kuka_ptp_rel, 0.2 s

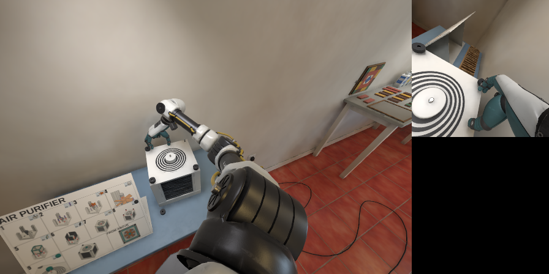R joints 25 49 77 73 -80 -48, 487 -489 226, 0 0 -100, 78 63 0, 69, tips 15 4 125, 23 86 126, 6 89 126, -10 40 66, -22 39 59. Torso joints 446. Base. Head -64 42. Camera 29 -83 795, 33 -66 -67, -90 -44 0

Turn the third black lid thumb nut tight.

PTP_REL {A1 -4.91, A2 1.94, A3 6.17, A4 1.74, A5 2.40, A6 3.94}
GRIP(68.6)
SET_index({index_x 0.5, index_y 2.6, index_z -0.3})
